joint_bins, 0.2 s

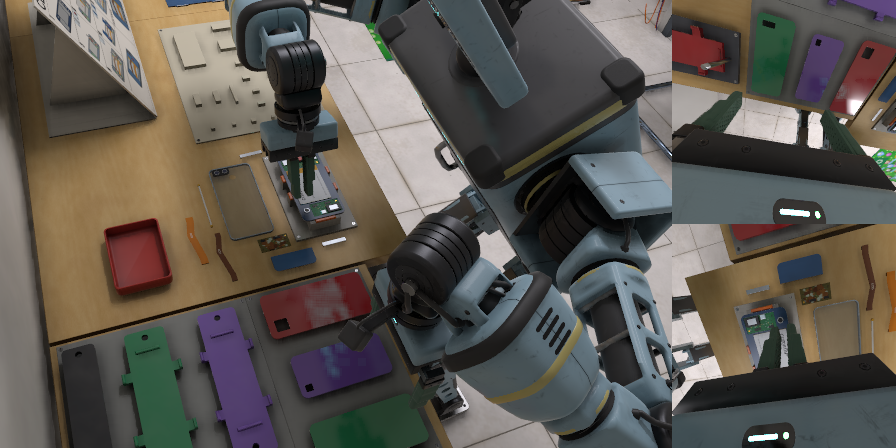R joints 131 31 -85 123 -80 77 3, 388 -28 68, 0 29 -96, 100 1 0, 10. L joints 136 69 -73 123 111 -111 58, 391 327 151, 0 0 -100, 0 -100 0, 110. Torso joints 314. Base. Camera 654 612 867, -29 -55 -79, -93 35 9

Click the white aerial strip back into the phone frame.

129 127 124 103 131 143 105 24 126 128 128 129 127 129 128 255 131 128 128 128
